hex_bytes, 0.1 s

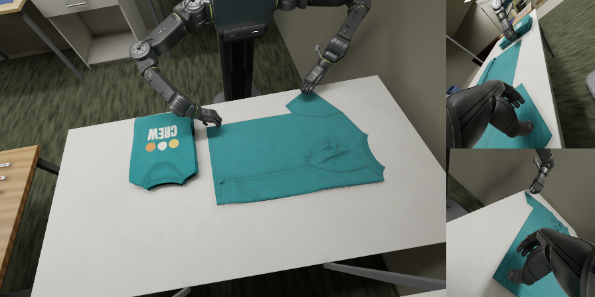R -115 766 514, 0 100 0, 99 0 15, 34, tips 13 16 105, 18 63 105, 3 63 105, -10 63 102, -23 65 92. L 337 766 691, 0 100 0, 77 0 64, 34, tips 13 -16 104, 17 -62 105, 3 -63 105, -10 -63 102, -24 -64 92. Base. Camera 815, -7 89 45, 100 8 0

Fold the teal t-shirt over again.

8008018318008008009208008008008008008008008008008008008008008008007FC814831800800800922800800800800800800800800800800800800800800800800800800
